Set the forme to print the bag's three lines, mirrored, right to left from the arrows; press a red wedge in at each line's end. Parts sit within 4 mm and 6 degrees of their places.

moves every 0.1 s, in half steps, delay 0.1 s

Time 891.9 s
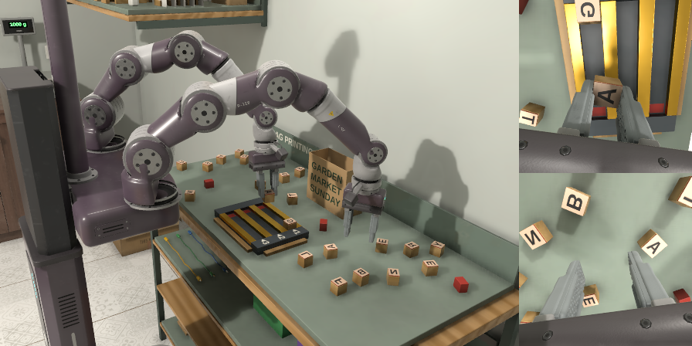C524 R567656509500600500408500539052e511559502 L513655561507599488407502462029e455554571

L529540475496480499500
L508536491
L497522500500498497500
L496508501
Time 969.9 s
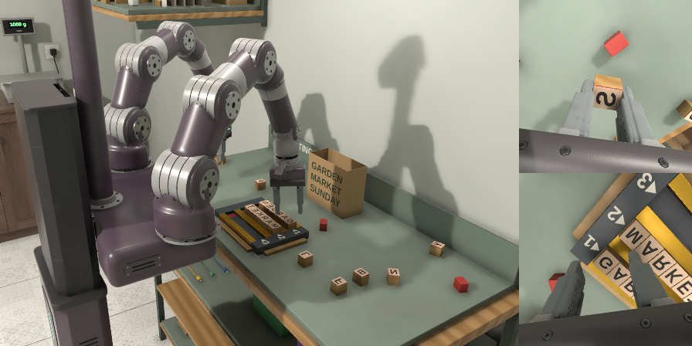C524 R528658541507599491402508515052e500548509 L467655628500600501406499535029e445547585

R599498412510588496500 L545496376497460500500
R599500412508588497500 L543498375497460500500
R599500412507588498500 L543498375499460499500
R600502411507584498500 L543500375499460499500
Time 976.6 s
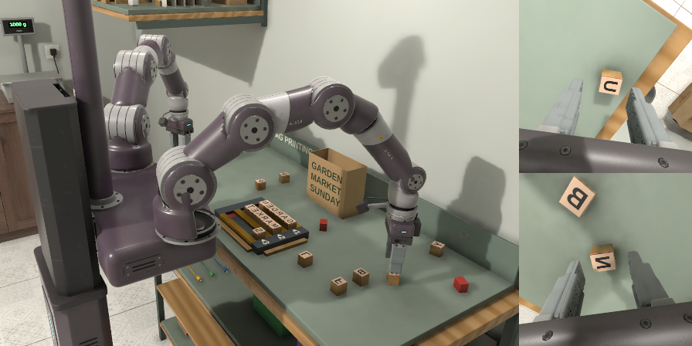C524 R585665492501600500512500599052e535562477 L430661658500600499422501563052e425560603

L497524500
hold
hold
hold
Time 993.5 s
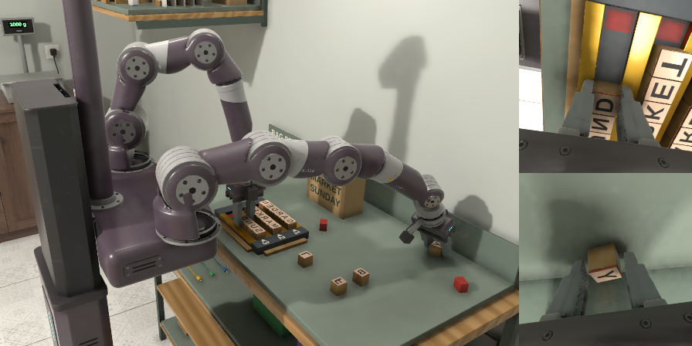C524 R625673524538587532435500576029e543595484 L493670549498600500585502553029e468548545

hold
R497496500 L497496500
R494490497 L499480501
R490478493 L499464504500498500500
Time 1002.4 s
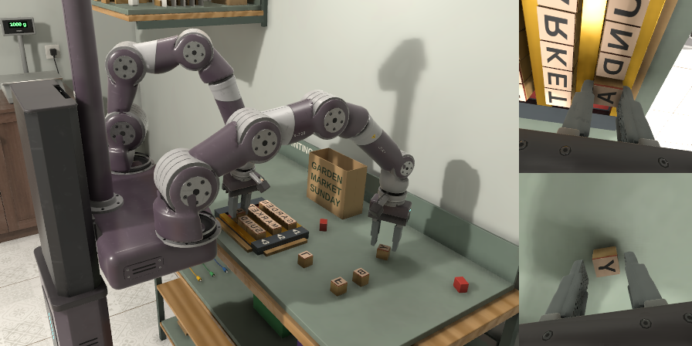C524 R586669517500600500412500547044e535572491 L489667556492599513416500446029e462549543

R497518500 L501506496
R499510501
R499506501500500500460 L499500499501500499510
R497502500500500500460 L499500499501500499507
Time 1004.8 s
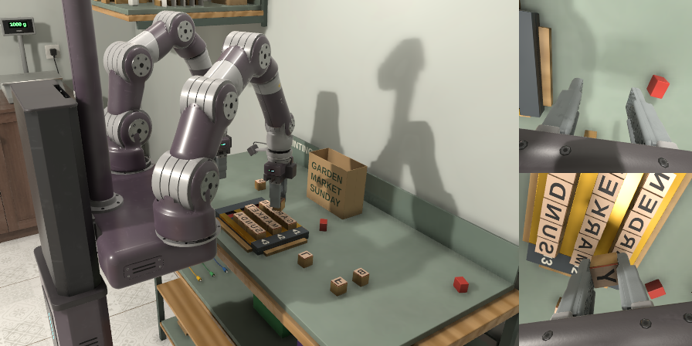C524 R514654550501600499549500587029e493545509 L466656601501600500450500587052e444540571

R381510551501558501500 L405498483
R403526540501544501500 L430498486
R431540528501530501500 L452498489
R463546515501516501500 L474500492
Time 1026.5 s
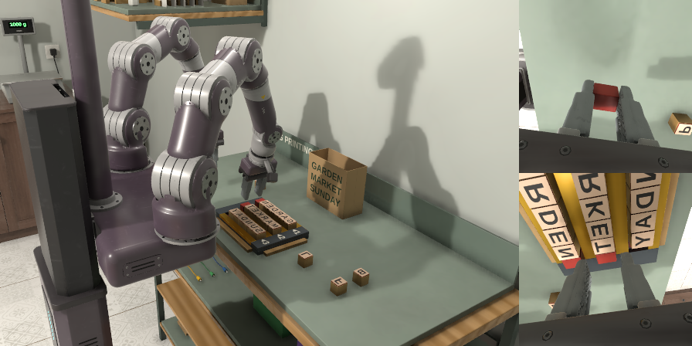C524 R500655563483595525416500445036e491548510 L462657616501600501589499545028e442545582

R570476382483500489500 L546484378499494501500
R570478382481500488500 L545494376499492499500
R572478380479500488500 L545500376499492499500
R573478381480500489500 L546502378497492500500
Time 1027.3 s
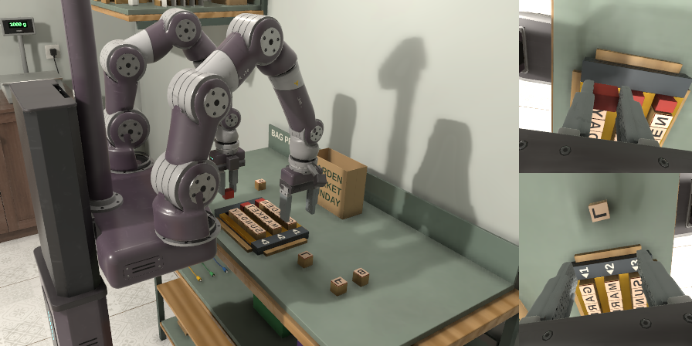C524 R530646515498600503416500445070e499534487 L480658570500600501585500553028e452538556

R522492460 L503538491499498499500
R510496479496500499500 L499520499
R503498491
hold
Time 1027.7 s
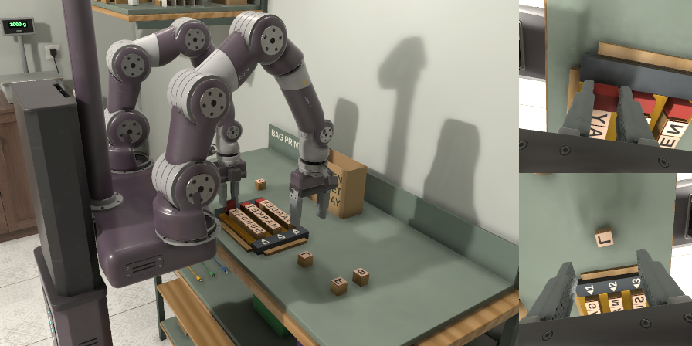C524 R534645508499600500416500445070e501532482 L481665568500600500584500554028e458543556

R499498499 L499500499
hold
hold
hold
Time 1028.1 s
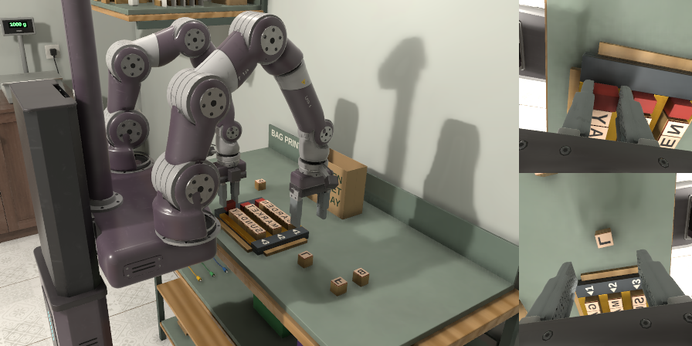C524 R535645508499600500416500445070e501532482 L481665568500600500584500554028e458543556

R497498500 L497500500
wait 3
L503500491
L507502487
L505504489
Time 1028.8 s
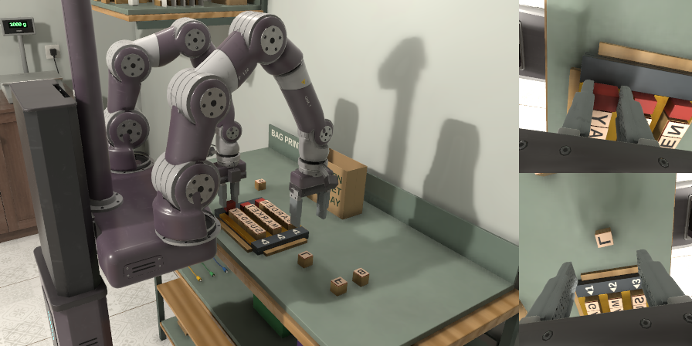C524 R534644508500600500416500445070e501532482 L481665567500600500584500554028e458543556

L503506494
L500508497
L499510499
L497510500
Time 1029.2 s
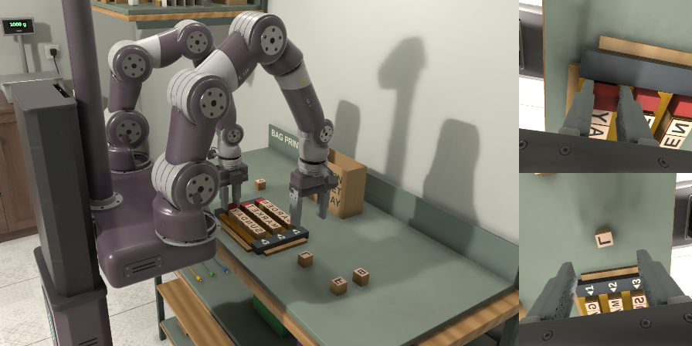C524 R534644508499600500416500445070e501532482 L482667566500600500584500554028e460545556

L496508501
L497506500
L500506500
L500510500
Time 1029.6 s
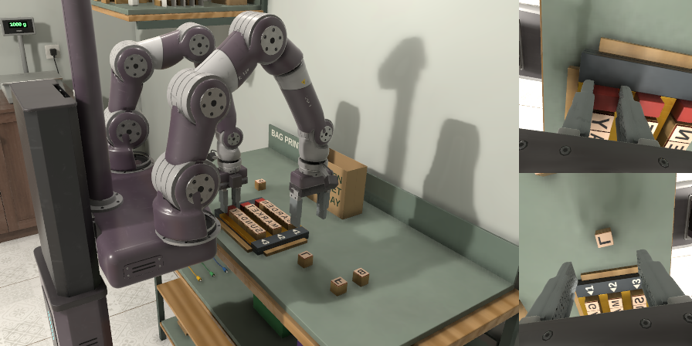C524 R534644508499600500416500445070e501532482 L482669566500600500584500554028e461546557

L497516500
L497522500
L497526500
L497526500500500503500
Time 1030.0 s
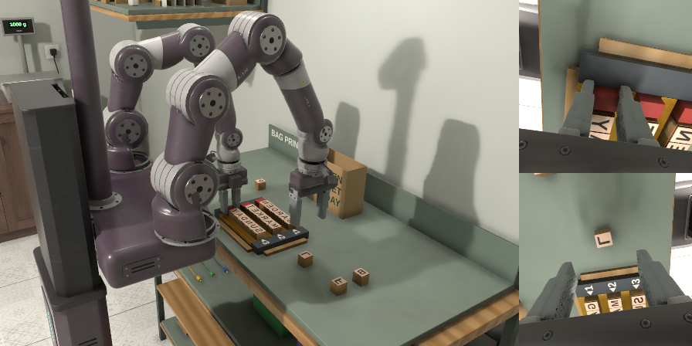C524 R534644507500600500416500445070e501532482 L482670566501600500584499554028e461547557

hold
hold
L497514500
L499504499500500500500
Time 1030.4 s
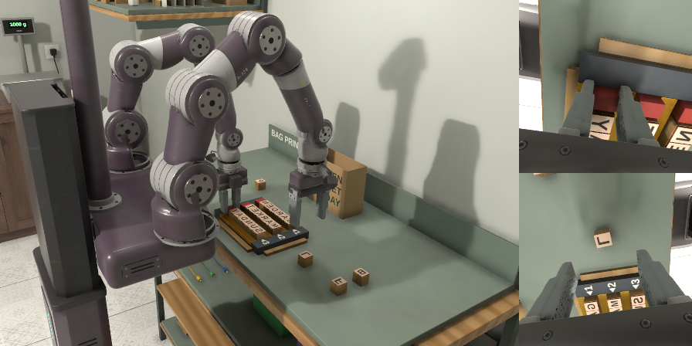C524 R534644507500600500416500445070e501532482 L482670566501600500584500554028e461547557

L499498499
L499494499
hold
hold
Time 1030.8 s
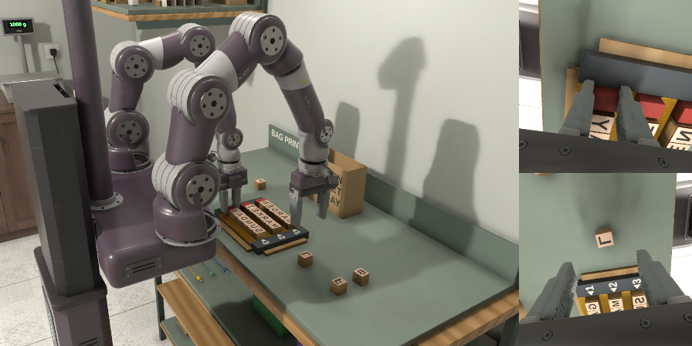C524 R535645508499600500416499445070e501532482 L482670566501600500584500554028e461547557

L499496499
L499498499500500500510
L499498499500500500508
hold
hold
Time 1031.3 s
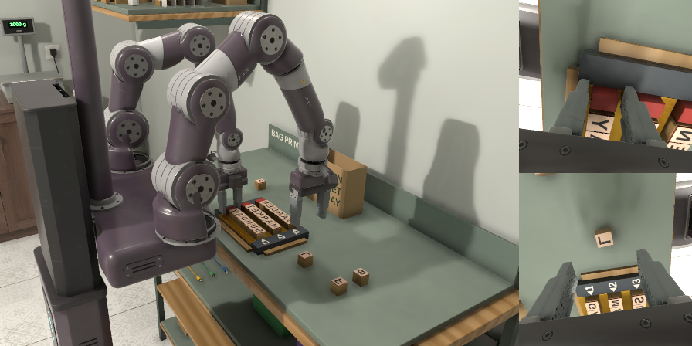C524 R534644508500600500416500445070e501532482 L482669566501600500584499554037e461546557

L500498500
L500486500
L497470500
L493452504
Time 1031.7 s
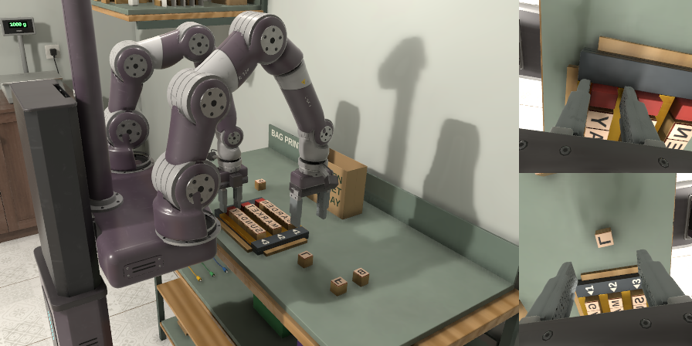C524 R534644508499600500416499445070e501532482 L482667566501600500584500554036e460546556

L487442513
L471440539
L454446564501500501534
L446450579
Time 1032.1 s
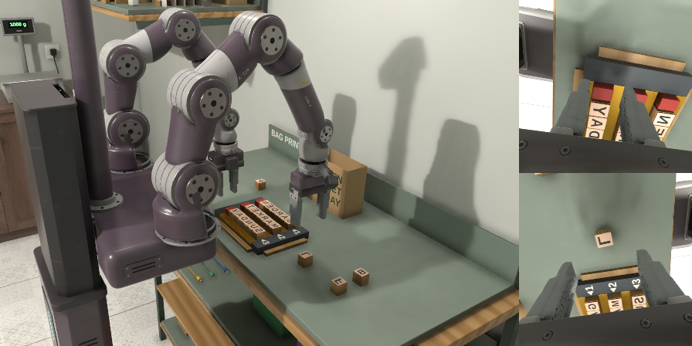C524 R534644508499600500416500445070e501532482 L478656572501600500584499554036e452537556

L442454580
L449462570
L458470554500502503500
L471478539
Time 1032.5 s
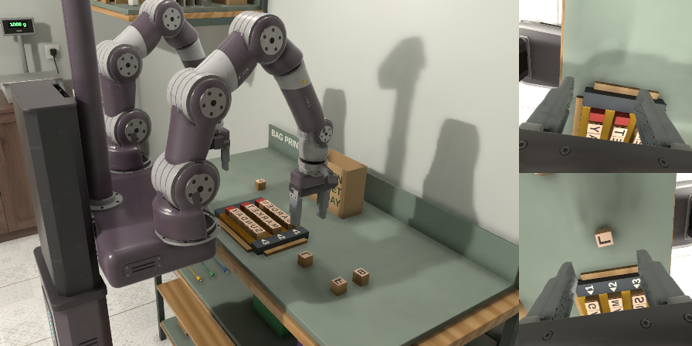C524 R534644508499600500416500445070e501532482 L467647588501600500584499554070e441532560

L479486527501500501500
L487492513
hold
hold
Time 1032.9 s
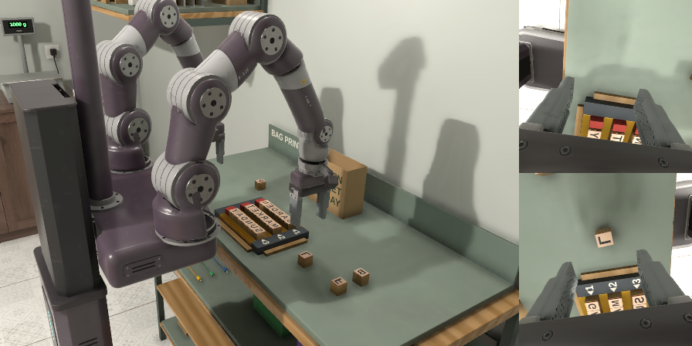C524 R534644508499600500416500445070e501532482 L463644593500600500585500553070e438531561

hold
hold
hold
hold
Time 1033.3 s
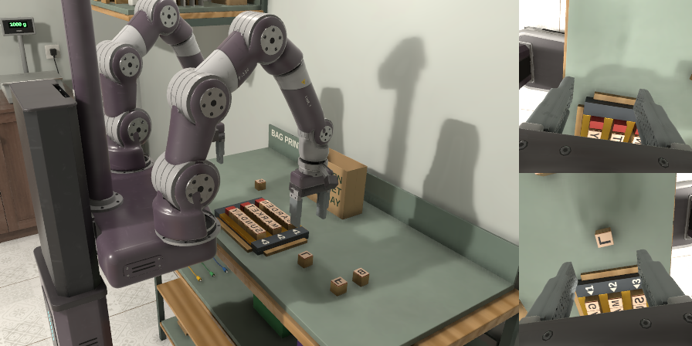C524 R534644508499600500416500445070e501532482 L463644593500600500585500553070e438531561

hold
hold
hold
hold
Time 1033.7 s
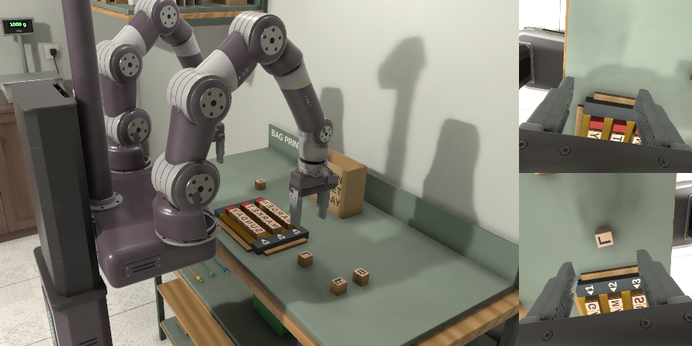C524 R534644508499600500416500445070e501532482 L463644593500600500585500553070e438531561

done
